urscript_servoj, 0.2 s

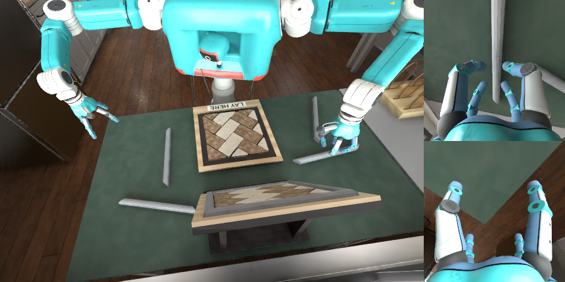R joints 66 84 -75 98 -79 78 -74, 421 -436 70, -11 8 -99, 17 -98 -10, 126, tips 0 -72 123, 73 0 123, 0 72 124, -74 0 123. L joints 52 97 -67 119 -98 64 -70, 378 463 54, 12 6 -99, -32 -94 -10, 42, tips 0 28 123, 27 0 123, 0 -27 123, -27 0 123. Torso joints 405. Base. Camera 832 152 629, -57 -16 -81, -21 98 -5
servoj([1.1538, 1.4681, -1.3051, 1.7149, -1.3754, 1.3579, -1.2862]) # right
rq_move(0) # right
set_thumb([0.000, -0.072, 0.123]) # right
set_index([0.073, 0.000, 0.123]) # right
set_middle([0.000, 0.072, 0.124]) # right
set_ring([-0.074, 0.000, 0.123]) # right
servoj([0.9018, 1.6906, -1.1746, 2.0761, -1.7142, 1.1227, -1.2208]) # left
rq_move(171) # left
set_thumb([0.000, 0.028, 0.123]) # left
set_index([0.027, 0.000, 0.123]) # left
set_middle([0.000, -0.027, 0.123]) # left
set_ring([-0.027, 0.000, 0.123]) # left
set_torso([0.405])
set_base([0.000, 0.000, 0.0000])

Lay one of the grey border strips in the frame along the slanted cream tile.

set_thumb([0.000, -0.073, 0.123]) # right
set_middle([0.000, 0.072, 0.123]) # right
set_ring([-0.073, 0.000, 0.123]) # right
servoj([0.8973, 1.6886, -1.1767, 2.0749, -1.7193, 1.1176, -1.2196]) # left
rq_move(169) # left
set_thumb([0.000, 0.027, 0.124]) # left
set_index([0.028, 0.000, 0.123]) # left
set_middle([0.000, -0.028, 0.123]) # left
